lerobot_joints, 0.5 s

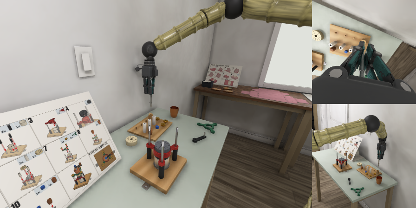R joints 118 51 30 76 -60 -60 36, 815 -585 194, 0 1 -100, -47 -88 -1, 10. Torso joints 751. Base. Camera 769 244 423, 0 -94 -35, -100 -1 3
{"j1.pos": 117.6, "j2.pos": 51.0, "j3.pos": 30.3, "j4.pos": 76.0, "j5.pos": -60.4, "j6.pos": -60.0, "j7.pos": 36.2, "grip.pos": 9, "t1.pos": 750.6, "forward.pos": 0.0, "left.pos": 0.0, "turn_left.pos": 0.0}

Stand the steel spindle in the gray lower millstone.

{"j1.pos": 123.6, "j2.pos": 51.5, "j3.pos": 30.1, "j4.pos": 77.5, "j5.pos": -60.2, "j6.pos": -65.3, "j7.pos": 36.8, "grip.pos": 6, "t1.pos": 750.4, "forward.pos": 0.0, "left.pos": 0.0, "turn_left.pos": 0.0}
